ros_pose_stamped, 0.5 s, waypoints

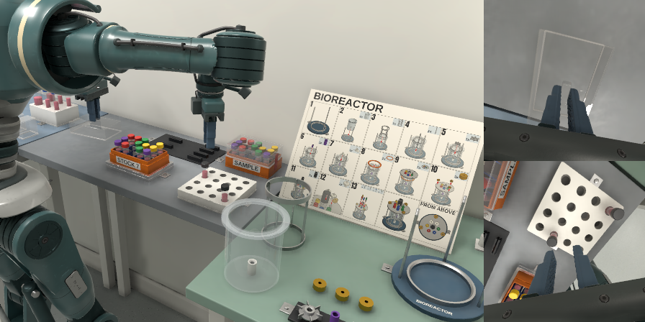R 350 -331 146, 0 1 -100, -71 -70 0, 25. L 462 204 57, 0 1 -100, -99 -15 0, 11. Base. Camera -475 -871 578, 79 42 -44, 49 -87 5
right_pose: {position: {x: 0.3502, y: -0.3307, z: 0.1458}, orientation: {x: -0.923, y: 0.385, z: 0.004, w: 0.004}}
right_gripper: {position: 0.0252}
left_pose: {position: {x: 0.4615, y: 0.2042, z: 0.0567}, orientation: {x: -0.758, y: 0.652, z: 0.003, w: 0.003}}
left_gripper: {position: 0.0109}
base: {forward: 0.0000, left: 0.0000, turn_left: 0.000}

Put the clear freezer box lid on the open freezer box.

left_pose: {position: {x: 0.4576, y: 0.1948, z: 0.1319}, orientation: {x: -0.755, y: 0.656, z: 0.002, w: 0.003}}
left_gripper: {position: 0.0000}
